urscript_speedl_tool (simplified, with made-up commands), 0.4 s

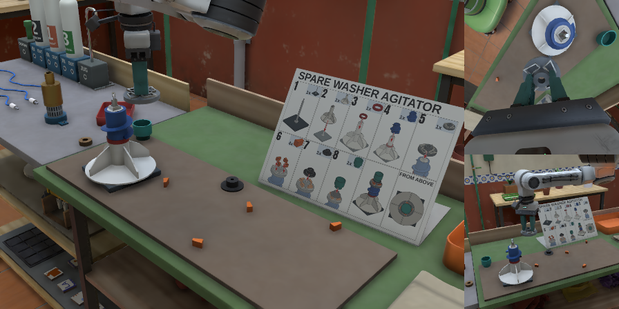R -191 384 1071, 0 100 0, -15 0 99, 31. Base. Camera 635, 0 46 89, 100 -1 0

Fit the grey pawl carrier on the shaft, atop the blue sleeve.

speedl(in_tool([0.135, 0.123, -0.017, 0.00, -0.01, 0.10]), a=5)
rq_move(253)
set_base([0.000, 0.000, 0.000])
